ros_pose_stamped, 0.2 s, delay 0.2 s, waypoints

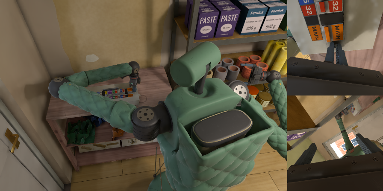R 282 -517 272, 50 86 5, -31 23 -92, 110. L 622 104 69, 0 0 -100, 84 -55 0, 8. Base. Camera -461 454 1139, 66 -26 -71, -38 -92 -2
right_pose: {position: {x: 0.2816, y: -0.5171, z: 0.2718}, orientation: {x: -0.618, y: 0.304, z: -0.049, w: 0.724}}
right_gripper: {position: 0.1100}
left_pose: {position: {x: 0.6219, y: 0.1043, z: 0.0688}, orientation: {x: 0.879, y: 0.477, z: -0.001, w: 0.000}}
left_gripper: {position: 0.0075}
base: {forward: 0.0000, left: 0.0000, turn_left: 0.000}

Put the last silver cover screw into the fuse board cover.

right_pose: {position: {x: 0.2815, y: -0.5174, z: 0.2719}, orientation: {x: -0.616, y: 0.307, z: -0.045, w: 0.724}}
left_pose: {position: {x: 0.6224, y: 0.1043, z: 0.0677}, orientation: {x: 0.968, y: 0.249, z: -0.002, w: -0.001}}
left_gripper: {position: 0.0000}
